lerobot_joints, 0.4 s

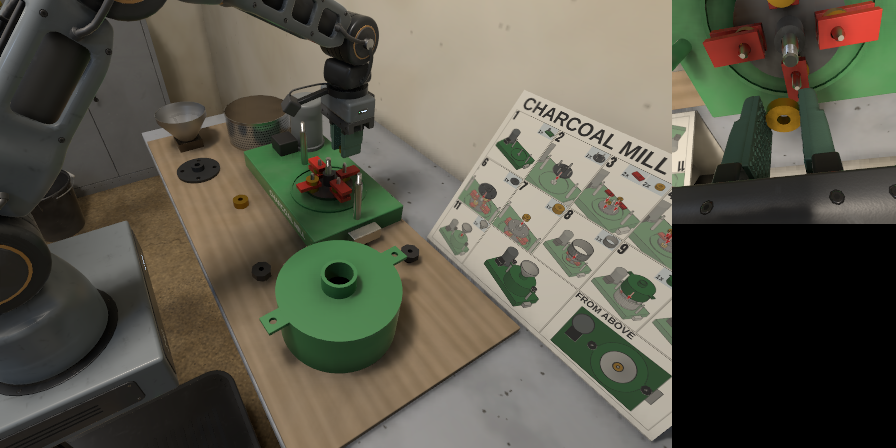R joints -13 37 82 -1 61 12, 575 114 148, 0 -1 -100, -2 100 -1, 23. Torso joints 474. Base. Camera 243 -420 521, 37 64 -67, 87 -50 1
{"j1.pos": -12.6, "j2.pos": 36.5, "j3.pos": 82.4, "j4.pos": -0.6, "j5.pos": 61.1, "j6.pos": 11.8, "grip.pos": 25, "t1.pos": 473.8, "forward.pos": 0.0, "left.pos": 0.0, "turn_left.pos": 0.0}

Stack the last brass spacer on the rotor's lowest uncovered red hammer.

{"j1.pos": -13.4, "j2.pos": 38.3, "j3.pos": 81.0, "j4.pos": -0.4, "j5.pos": 60.5, "j6.pos": 12.6, "grip.pos": 0, "t1.pos": 473.8, "forward.pos": 0.1, "left.pos": 0.0, "turn_left.pos": 0.0}
